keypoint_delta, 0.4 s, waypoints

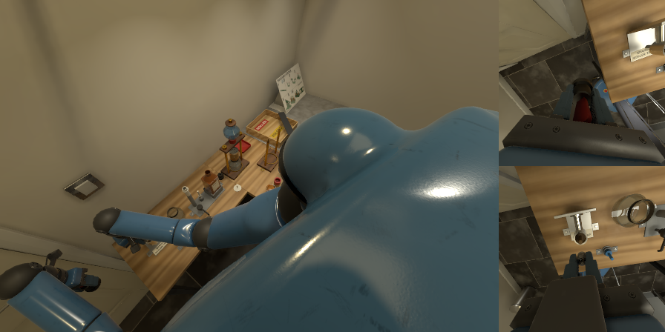R -443 744 184, 0 100 0, 58 0 82, 17. L -583 736 26, 0 100 0, 92 0 39, 33. Base. Camera 914, 0 79 61, 100 0 0

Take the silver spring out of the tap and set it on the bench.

R536581475510500512492500487 L500500500489499495512499505 B500500500
